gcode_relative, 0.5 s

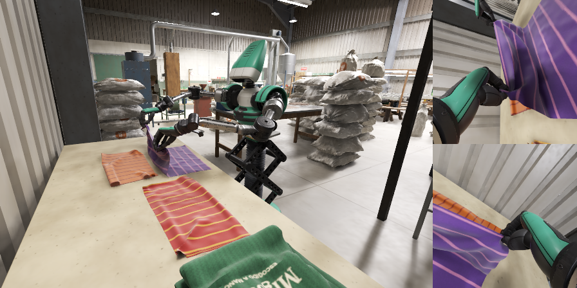R 706 -185 995, 40 10 -91, 91 3 41, 0, tips 12 47 123, 22 48 125, 2 47 126, -12 47 122, -28 49 109. L 707 170 948, 59 -5 -81, -21 95 -22, 0, tips 10 -48 122, 21 -50 126, 4 -54 127, -12 -47 122, -27 -49 110. Base. Camera 945 1134 1268, -47 -83 -29, -87 49 1

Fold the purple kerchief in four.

T1 G91 G1 X-37.4 Y1.6 Z-1.9 A-0.7 B1.5 C-0.8 S0.0
T2 G91 G1 X-22.3 Y2.4 Z0.4 A2.6 B4.8 C-4.3 S0.1
